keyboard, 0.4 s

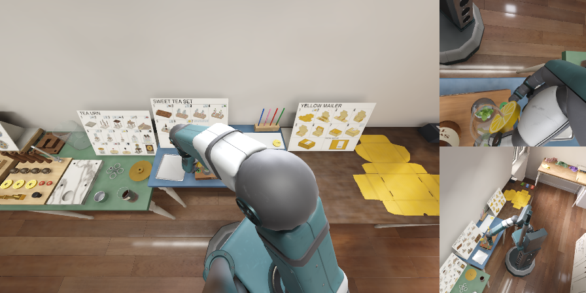R -90 617 302, 40 80 45, -53 60 -59, 32, tips 15 13 124, 15 76 126, 6 43 71. Base. Head 44 57. Camera 792, 0 84 54, 100 0 0

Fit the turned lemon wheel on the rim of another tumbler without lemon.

> d1 f2 q2 x3
